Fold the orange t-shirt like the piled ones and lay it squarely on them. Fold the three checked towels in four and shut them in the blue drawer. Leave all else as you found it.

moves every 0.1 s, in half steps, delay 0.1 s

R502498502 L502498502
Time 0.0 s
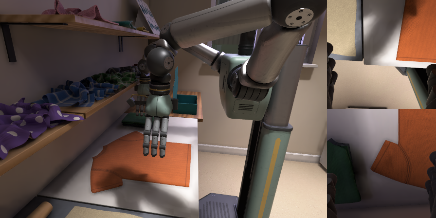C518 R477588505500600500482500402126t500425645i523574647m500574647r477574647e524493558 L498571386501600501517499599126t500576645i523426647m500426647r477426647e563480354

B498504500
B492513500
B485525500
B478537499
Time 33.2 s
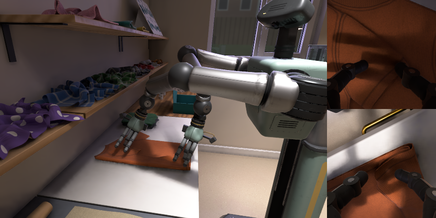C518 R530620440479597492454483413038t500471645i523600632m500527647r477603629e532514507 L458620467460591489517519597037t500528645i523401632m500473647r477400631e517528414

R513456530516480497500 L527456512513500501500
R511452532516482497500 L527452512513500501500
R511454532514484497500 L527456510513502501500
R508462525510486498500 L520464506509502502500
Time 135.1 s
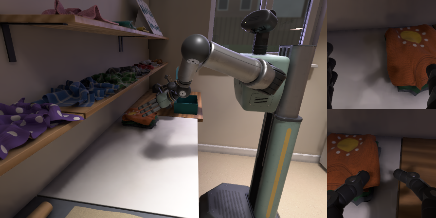C518 R493589581415553497497500600038t500472646i523601631m500527648r477601630e595520643 L481588511421553532537500593126t500576645i523426647m500427647r477426646e529506425

Rt500458498i500476514m500540498r500477514
Ri500482509m500526497r500483509
Rt500481495m500516496
hold
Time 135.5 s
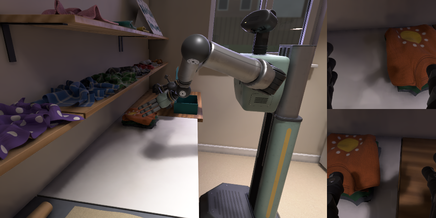C518 R493589581415553497497500600120t500431647i523576646m500568648r477577646e595520643 L481588511421553532537500593126t500576645i523426647m500426647r477426646e529506425

Rm500504499
Rt500499499i500498500m500499500r500498500 Lt500498500i500501500m500502500r500502500
R502500500498500498500t500504499i500495500m500495500r500494500 L502500500502500498500t500494500i500505500m500505500r500506500
R500500500495500497500t500507500i500492500m500491500r500492500 L502502500503500493500t500492500i500508500m500508500r500509500
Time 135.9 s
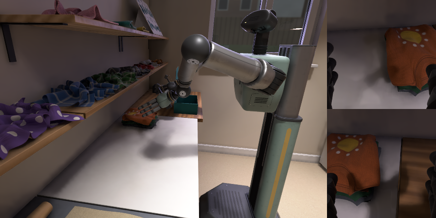C518 R493589581416553497497500600126t500426645i523573647m500572647r477573647e595520643 L481588512421553532537500593126t500574645i523427647m500428647r477428646e529506425

R498502498495502495500t500509500i500490500m500490500r500490500 L500502500504498491500t500490500i500510500m500509500r500510500
R498504498492502492500t500510500i500490500m500490500r500490500 L498504502504498489500t500490500i500510500m500510500r500510500
R498504498490502490500t500508500i500490500m500490500r500490500 L498506502505498487500t500491500i500510500m500510500r500510500e502498498
R498504500490504490500t500507500i500490500m500489500r500490500 L498506502507496486500t500493500i500510500m500511500r500511500
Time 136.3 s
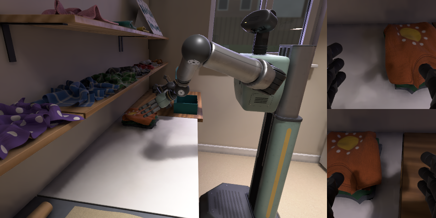C518 R492590581419558495498505600106t500437646i523560647m500560647r477560647e594519642 L480589512425558532536494593105t500563645i523440647m500440647r477440646e529506424

R498506500490504490500t500506500i500489500m500489500r500489500 L498506502507496486500t500494500i500511500m500511500r500511500
R496506501487502488500t500507499i500489500m500489500r500489500 L498508502507498486500t500494500i500511500m500511500r500511500
R496508501487502488500t500507499i500489500m500489500r500489500 L498508500507498484500t500493500i500511500m500511500r500511500
R496508501487502488500t500508499i500489500m500489500r500489500 L498510502507498484500t500492500i500511500m500511500r500511501
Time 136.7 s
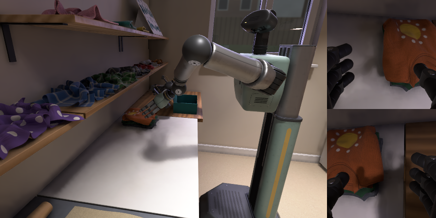C518 R492592581424564492502514599085t500444646i523547647m500546647r477547647e593518642 L480591513431564534532486593085t500556645i523453647m500453647r477454646e529506423

R496510501489504488500t500509500i500488500m500489500r500488500 L497510505507496486500t500491500i500511500m500512500r500512501
R496510499488502490500t500510500i500488500m500489500r500488500 L497510505505496485500t500490500i500511500m500512500r500512500
R496510499488502490500t500510500i500488500m500488500r500488500 L497508503505498485500t500490500i500512500m500512500r500511500
R497512503488502490500t500510500i500495500m500495500r500495500 L497508503507498486500t500490500i500505500m500505500r500505500
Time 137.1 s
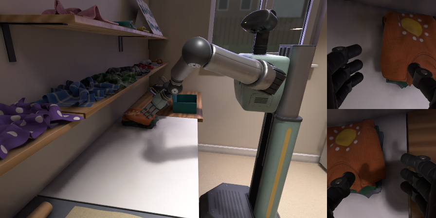C518 R490594581430570489506522597062t500454645i523534647m500533647r477534647e591517641 L479594514438570535528478593061t500546646i523466647m500467647r477468647e529508422

R496512501488502490500t500510500i500495500m500495500r500495500 L495510503507496486500t500491500i500505500m500505500r500504500
R496514501488502490500t500511500 L495512505507496484500t500490500i500504500
R494516501486502493500t500511500 L497512505507498484500t500489500
R495516503486502493500t500507499i500495499m500495499r500495499 L497510505507498486500t500493498i500505499m500504499r500505499
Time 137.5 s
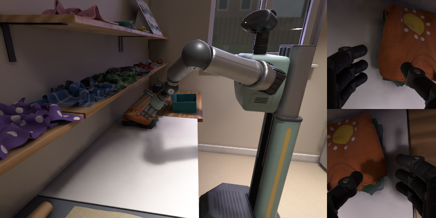C518 R489596581437576485511529595045t500465645i523528647m500527647r477528647e589517639 L478596515445575538522470593045t500536646i523472647m500473647r477473647e529510420

R497518503486502493500t500501500i500499500m500500499r500499500 L495510505507496486500t500498500i500501500m500500499r500501500
R497520503484502493500t500502500 L495512505505496485500t500497500m500499500
R497522503484498493500t500502500m500502500 L495512505505500487500
R495524505483494496500 L495512505507504486500i500499500r500499500
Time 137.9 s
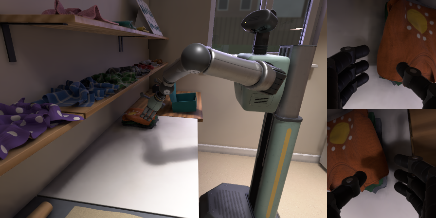C518 R488598581444581481517534592039t500470645i523526647m500526646r477526647e586517638 L477599516453578540517463591039t500530645i523474647m500474646r477474647e528513420

R495526503483492498500t500502500 L495514505507506486500
R494524501483492498500 L493514506507506486500
R496522499483494498500 L493514506507506486500
R493516497483494498500 L495514505508506488500
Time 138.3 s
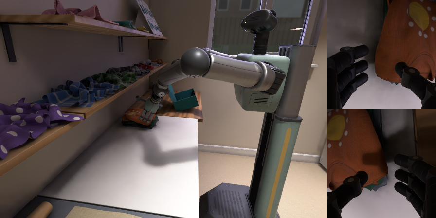C518 R486603581451582470516542589038t500472645i523526647m500527646r477526647e584519637 L475603517463580547516456588038t500529645i523474647m500473647r477474647e528516418

R493514495485492495500 L495512503508508488500
R490514494487492495500 L493514504507508486500
R490516494488494492500 L493518504507506486500
R491516496488494490500 L493518506508506488500
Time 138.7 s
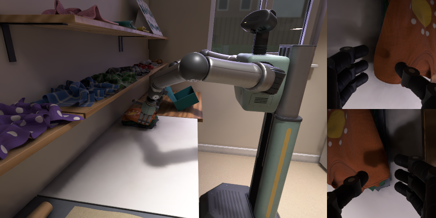C518 R484606580458581460514550586037t500472645i523526647m500527646r477526647e582522636 L474606519474581553516450585037t500529645i523474647m500473647r477474647e527520418

R491514496488494492500 L493516506508506488500
R493512495489494494500 L493512506506506489500
R495510495491496496500 L497508503504504491500
R495506497495498497500 L498506500505502495500
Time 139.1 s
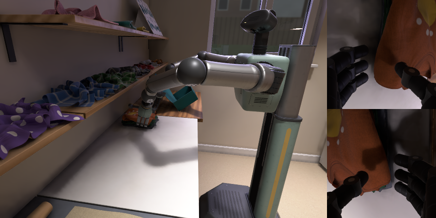C518 R482610579465580451514556582037t500472645i523526647m500527646r477526647e578525634 L472610520484580558515444582037t500529645i523474647m500473647r477474647e526524420

R500504498497498497500 L500504500503502497500
hold
hold
hold
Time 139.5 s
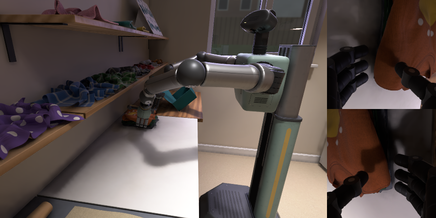C518 R482611579467580449514557581037t500472645i523526647m500527646r477526647e576526633 L472610520486579559514442580037t500529645i523474647m500473647r477474647e525526420

R500498498 L502498502
R497498497 L503498503
R494498493 L503498505
R494496491 L504498507
R494496489 L504498509
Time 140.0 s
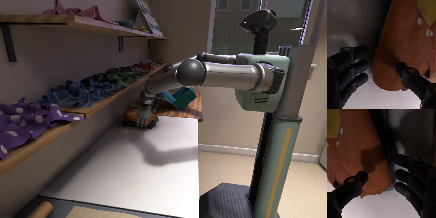C518 R481611578467580449514557581037t500472645i523526647m500527646r477526647e575526632 L472610521486579559514442580037t500529645i523474647m500473647r477474647e525526421

R494496489 L504498509
R494498489e488494490 L504496509
R495498489 L505496511
R497496488 L504496509
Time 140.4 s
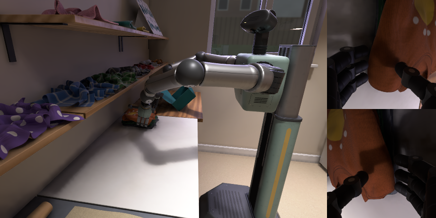C518 R479611576467580450514557581037t500472645i523526647m500527646r477526647e573525631 L473610523486579559514442580037t500529645i523474647m500473647r477474647e525526423

R499494488 L504496509
R501494485 L504494509
R501494485 L504494509
R499494486 L504494509
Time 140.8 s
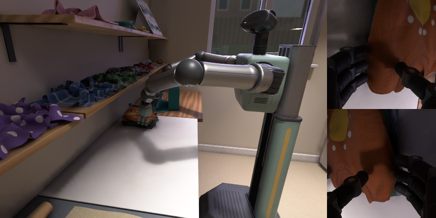C518 R478610574467580450514557581037t500472645i523526647m500527646r477526647e572525630 L473610526486579559514442581037t500529645i523474647m500473647r477473647e524525424

R499492486 L504494509
R499492486 L504492509
R501494485 L504492509e497492515
R501494487 L504494509
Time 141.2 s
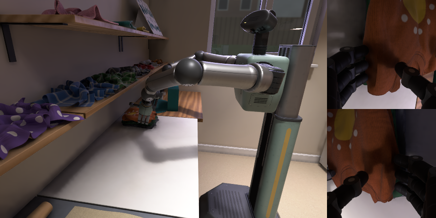C518 R478609571467580450514557581037t500472645i523526647m500527646r477526647e571524629 L473609528486579559514443581037t500529645i523474647m500473647r477473647e524525426

R499494488 L504496509
R499496488 L504496509
R499496486 L504494509
R499496486 L504494509
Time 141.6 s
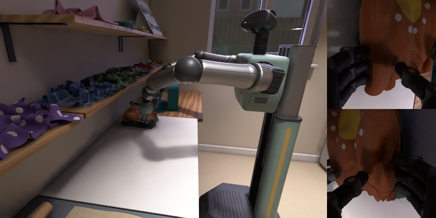C518 R477608569467580450514557581037t500472645i523526647m500527646r477526647e570524628 L474608530486579559515443581037t500529645i523474647m500473647r477473647e524524428

R499494488 L502496508
R500496490 L501498506
R501496494 L503498503
hold
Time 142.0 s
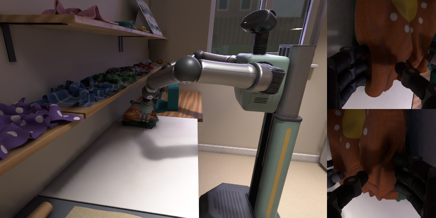C518 R477608566467580450514557581037t500472645i523526647m500527646r477526647e569524627 L474607532486579559514443581037t500529645i523474647m500473647r477473647e523524429

hold
R503498497
L502498500
hold
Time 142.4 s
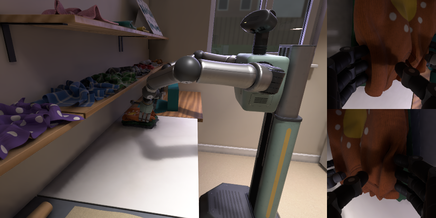C518 R477608566467580450514557581037t500472645i523526647m500527646r477526647e569524627 L474607533486579559514443581037t500529645i523474647m500473647r477473647e523524429

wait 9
R502500502 L502498498
R503500503 L501500496
R503500505 L500502492
R502502510 L502502489
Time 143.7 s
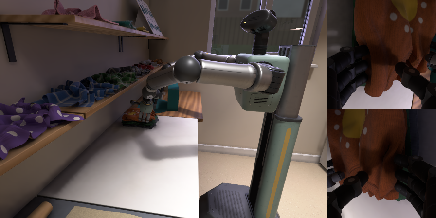C518 R477608566467580450514557581037t500472645i523526647m500527646r477526647e570524627 L474607532486579559515443581037t500529645i523474647m500473647r477473647e523524429

R503502514 L501502485
R506500517 L498502480
R506498519 L497500478
R507498521 L499498476
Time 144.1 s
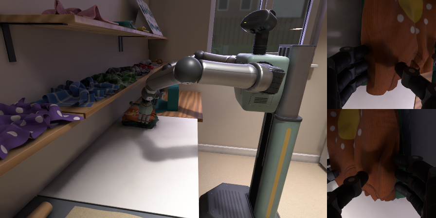C518 R477608570467580449514557581037t500472645i523526647m500527646r477526647e571524628 L473608529486579559514443581037t500529645i523474647m500473647r477473647e524524427

R506498529 L498496472
R507496533 L495496466
R509494531 L495494466
R508494527502500502500 L495494466498498502500
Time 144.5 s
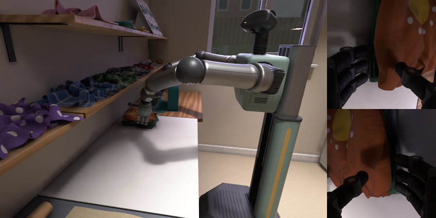C518 R479608576467580449514557581037t500472645i523526647m500527646r477526647e573524630 L472608523486579559514442580037t500529645i523474647m500473647r477473647e525524423

R509492521510504510500 L500490471492496512500
R513490513520508516500 L505488474488492521500
R519486510522510518500 L509486477485490526500
R520482508523510520500 L512484479485490526500
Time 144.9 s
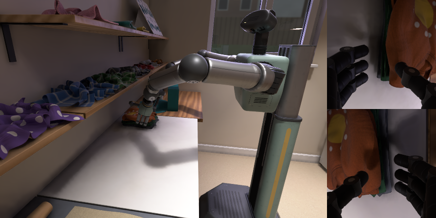C518 R480607581458581459513550585037t500472645i523526647m500527646r477526647e578523634 L472606517475581553517449585037t500529645i523474647m500473647r477473647e527521418

R524482505525510519500 L516482478485490526500
R528480504524510517500 L520478479485490526500
R531476501522510518500 L522476481485490526500
R533474499523510520500 L525474484485490524500
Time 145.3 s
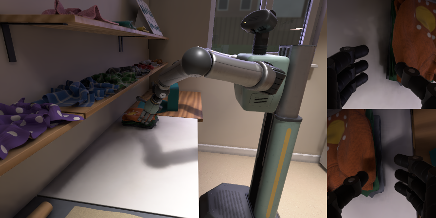C518 R485603583444580477514536592037t500472645i523526647m500527646r477526647e584520637 L475602512455579541519463591037t500529645i523474647m500473647r477473647e529516416

R534474497522510518500 L526474486485490524500
R532476495519508514500 L524474489486492521500e498468529
R523480495515506511500 L521480491491494516500e498474529
R518486496510504508500 L515486495494496511500
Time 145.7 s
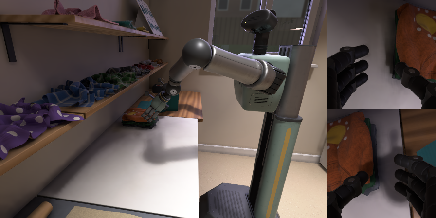C518 R492597582434574492516524596037t500472645i523526647m500527646r477526647e588517639 L480597509440574530518476595037t500529645i523474647m500473647r477473647e529509420

R512494497507502505500 L509494496495498505500
R504496499502502502500
hold
hold
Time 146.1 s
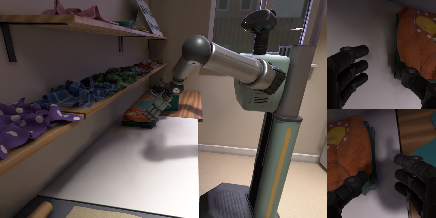C518 R493596582431573496517521596037t500472645i523526647m500527646r477526647e588516639 L481596508437573527517479596037t500529645i523474647m500473647r477473647e529506423

R506488489502500502500t500499500i500502500m500501500r500502500 L502498500
R512476479505500503500t500495500i500505500m500505500r500505500e487476487
R518462469507500503500t500492500i500508500m500508500r500508500
R523452464509500502500t500489500i500510500m500510500r500510500
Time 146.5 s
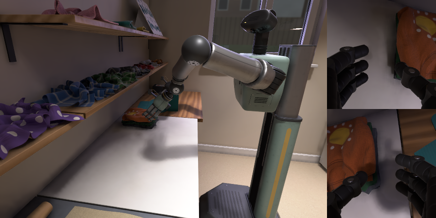C518 R495593580430572498517519597042t500470645i523529647m500529646r477529647e587514638 L481596508437573527517479596037t500529645i523474647m500473647r477473647e529506423

R525442466511502504500t500488500i500511500m500511500r500511500
R528436469513502503500t500487500i500512500m500512500r500512500
R528432478513502503500t500487500i500512500m500512500r500512500
R528430486511504504500t500487500i500512500m500512500r500512500
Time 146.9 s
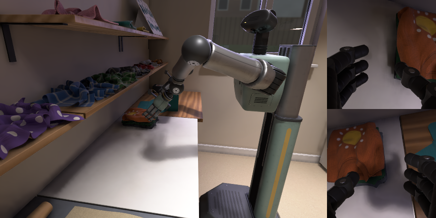C518 R500580573429570504517511598068t500457645i523542647m500542647r477542647e584504632 L481596508437573527517479596037t500529645i523474647m500473647r477473647e529506423

R528428498509506504500t500488500i500512500m500512500r500512500e509446476
R528424506509506502500t500488500i500512500m500512500r500512500e523446483
R528420514509506502500t500487500i500511500m500511500r500511500e530454489
R527422521509506502500t500487499i500511499m500511499r500511499e541452491
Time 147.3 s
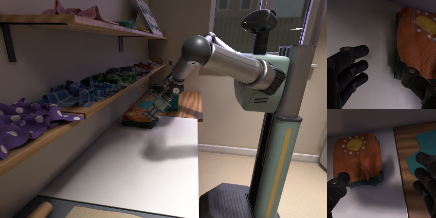C518 R506564573427567512520505598097t500443645i523557647m500557647r477557647e586492627 L481596508437573527517479596037t500529645i523474647m500473647r477473647e529507423

R524428527507508505500t500487499i500511499m500511500r500511499e547450490
R523436530507508505500t500490501i500510500m500511500r500510500e546462496
R520450535507506503500t500491500i500508500m500508500r500508500e544476503
R519460539504506501500e546482506
